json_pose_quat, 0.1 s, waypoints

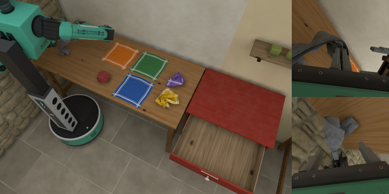R 460 11 1027, -6 70 -71, -47 -65 -60, 90. L 436 126 985, 91 -31 -28, 1 -66 75, 3. Base. Camera -707 -1181 2385, 48 20 -85, 33 -94 -4
{"right": {"position": [0.460, 0.011, 1.027], "rotation": [0.360, -0.901, 0.213, 0.116], "gripper": 0.090}, "left": {"position": [0.436, 0.126, 0.985], "rotation": [0.346, 0.768, 0.228, 0.488], "gripper": 0.003}, "base": [0.000, 0.000, 0.000]}

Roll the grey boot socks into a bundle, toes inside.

{"right": {"position": [0.460, 0.010, 1.027], "rotation": [0.353, -0.903, 0.214, 0.117]}, "left": {"position": [0.436, 0.125, 0.986], "rotation": [0.284, 0.790, 0.132, 0.527], "gripper": 0.000}, "base": [0.000, 0.001, 0.000]}
